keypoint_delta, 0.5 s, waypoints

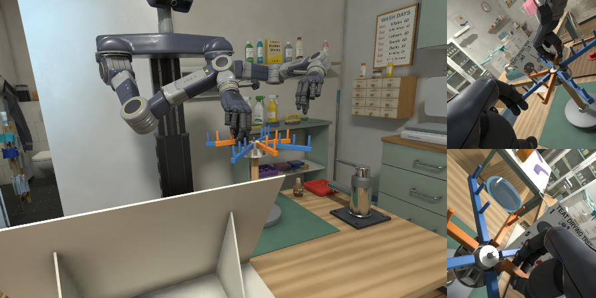R 37 144 729, -12 99 -10, 37 -5 -93, 7, tips 15 35 124, 24 57 125, 6 57 125, -10 43 56, -22 41 51. L 268 80 880, -18 94 -30, 47 35 81, 40, tips 15 -19 125, 24 -74 125, 6 -74 125, -10 -40 66, -21 -39 59. Base. Camera 402, -1 23 97, 100 5 0

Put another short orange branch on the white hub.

R499507499502501498497502510t501519493i498492497m500489495r500500500l501500500 L500500500498499496502502504t500500500i500500500m499500501r500500499l500500500 B500500500
